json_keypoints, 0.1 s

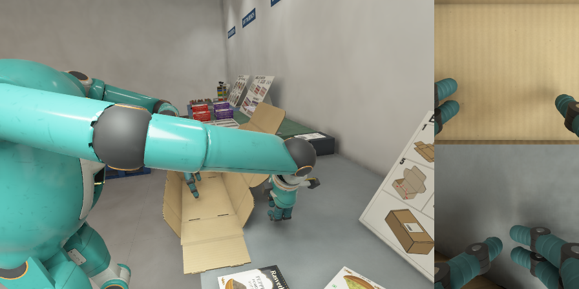R 608 -191 837, 2 58 -81, -1 -81 -58, 7, tips 0 -13 145, 12 11 147, -12 11 147. L 416 21 832, 26 0 -97, -7 -100 -2, 92, tips 0 55 146, 12 -54 147, -12 -54 147. Base. Camera 402 -735 1197, 12 95 -29, 98 -16 -9
{"right": {"points": [605.3, -260.7, 934.5, 608.3, -180.0, 844.8, 608.1, -201.6, 829.3], "thumb": [0.0, -12.6, 145.3], "index": [11.5, 11.2, 146.7], "middle": [-11.5, 11.0, 146.6]}, "left": {"points": [384.5, 21.6, 948.2, 411.4, -34.4, 831.3, 419.7, 77.2, 833.3], "thumb": [0.0, 55.3, 145.6], "index": [11.5, -54.0, 146.7], "middle": [-11.5, -53.5, 146.9]}, "base": [0.0, 0.0, 0.000]}

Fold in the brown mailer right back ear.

{"right": {"points": [605.5, -260.9, 934.4, 608.5, -180.2, 844.7, 608.2, -202.0, 829.0], "thumb": [0.0, -13.2, 144.5], "index": [11.5, 11.1, 146.9], "middle": [-11.5, 11.3, 146.9]}, "left": {"points": [400.0, 31.6, 947.6, 437.6, -22.6, 832.7, 441.8, 89.9, 836.1], "thumb": [0.0, 55.7, 145.5], "index": [11.5, -54.4, 146.7], "middle": [-11.5, -53.8, 146.9]}, "base": [0.0, 0.2, 0.000]}
